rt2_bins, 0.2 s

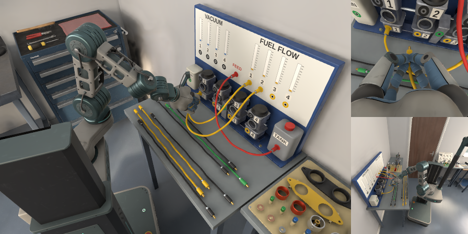R 167 -525 113, 33 -61 -71, -88 6 -47, 5, tips 0 -9 158, 10 0 160, 0 16 157, -16 0 157. Base. Camera -591 -282 800, 70 -14 -70, -26 -96 -7

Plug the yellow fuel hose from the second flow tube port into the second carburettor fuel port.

0 129 114 110 120 119 107 255 128 128 128 128 128 128 128 128 128 128 128 128 128 128 128
